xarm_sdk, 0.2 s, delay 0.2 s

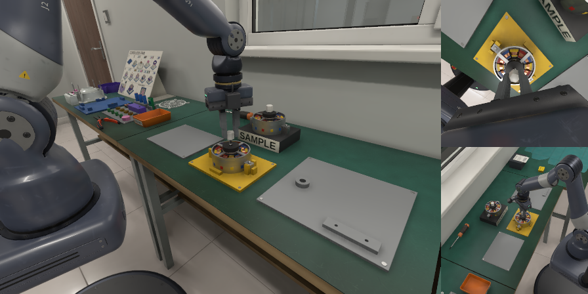R 472 4 103, 0 0 -100, 96 -28 0, 20. Base. Camera 174 -464 343, 44 78 -45, 85 -52 -6
arm.set_servo_cartesian([471.9, 3.9, 102.9, 179.9, 0.1, 73.9])
arm.set_gripper_position(154)
base.move(0.0, 0.0, 0.0)

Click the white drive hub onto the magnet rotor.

arm.set_servo_cartesian([471.6, 3.6, 92.2, 179.8, 0.2, 73.9])
arm.set_gripper_position(0)
